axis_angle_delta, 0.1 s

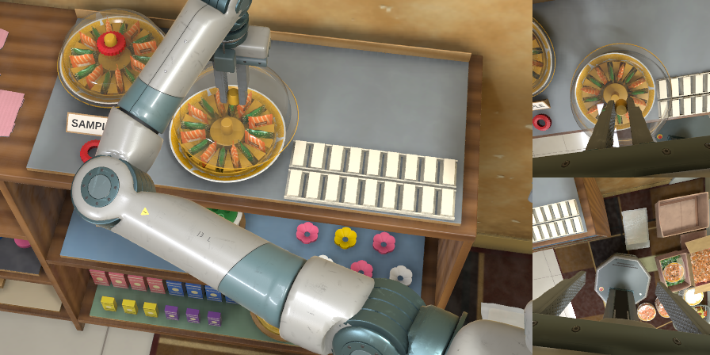R 356 65 1145, 0 0 -100, 0 -100 0, 128. L 407 657 977, 1 -1 -100, 33 -94 1, 22. Base. Camera -352 167 2213, 44 25 -86, 47 -88 -1

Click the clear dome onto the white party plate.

right position: 0.0 0.0 0.0
left position: -1.1 1.2 -0.2; rotation: 0.71 0.71 0.03 1.0; gripper: 1.7
base: 0.0 0.0 0.0
